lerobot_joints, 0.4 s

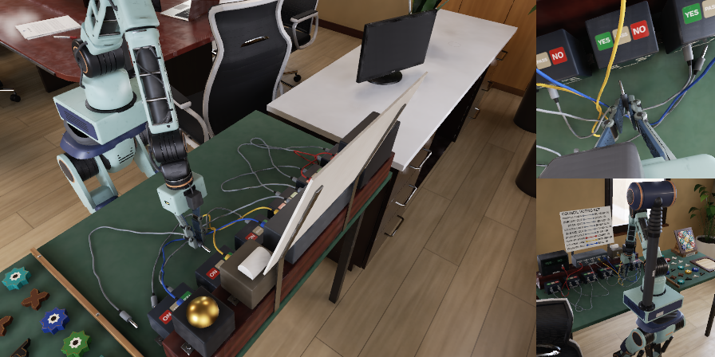R joints 9 39 -10 113 25 20 -38, 506 -133 49, 17 -1 -99, -2 -100 0, 12. Torso joints 384. Base. Camera 1016 -535 833, -43 60 -67, 79 61 3
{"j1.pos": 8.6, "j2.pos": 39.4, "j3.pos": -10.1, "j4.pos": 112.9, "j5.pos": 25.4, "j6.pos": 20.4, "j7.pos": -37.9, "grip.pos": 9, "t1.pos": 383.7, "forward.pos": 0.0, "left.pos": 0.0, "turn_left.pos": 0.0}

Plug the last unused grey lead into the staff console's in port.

{"j1.pos": 8.0, "j2.pos": 40.6, "j3.pos": -10.4, "j4.pos": 110.3, "j5.pos": 25.3, "j6.pos": 21.6, "j7.pos": -36.9, "grip.pos": 0, "t1.pos": 383.7, "forward.pos": 0.2, "left.pos": 0.0, "turn_left.pos": 0.0}
